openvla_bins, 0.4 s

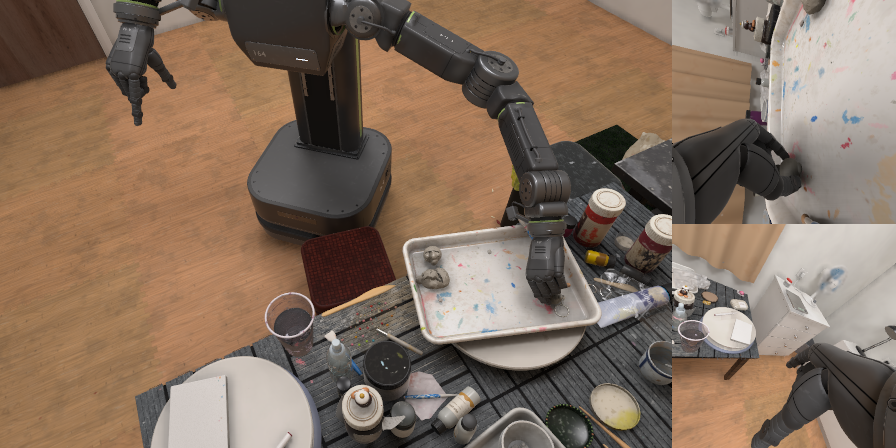R -297 -201 743, 8 62 78, -35 75 -56, 61, tips 13 -11 103, 13 89 104, 5 36 63, -9 34 55, -18 33 50. L 410 133 864, 51 77 39, 58 -63 51, 12, tips 13 -22 105, 13 -57 105, 5 -37 58, -8 -33 52, -18 -33 47. Camera 859, -8 -62 -78

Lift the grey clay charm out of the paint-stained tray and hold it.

130 133 133 129 133 125 165 128 134 129 128 122 129 128 128 128 128 128 128 128 128 128 127 122 121 128 128 128 0 128 128 128 128 129 128 128 128 126 128 127 126 128 128 127
